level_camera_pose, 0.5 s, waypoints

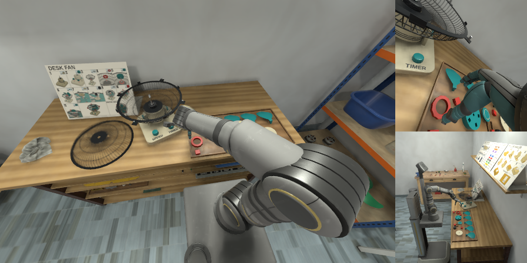R -23 482 382, 0 100 0, 26 0 97, 76, tips 13 -5 105, 18 84 105, 3 84 105. Base. Head -9 53. Camera 607, 0 79 61, 100 0 0
R494620345500600500526500597076t500500500i500500500m500500500 B500500500 E500500

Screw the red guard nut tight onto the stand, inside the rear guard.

R499641345500600500537500593077i500501500
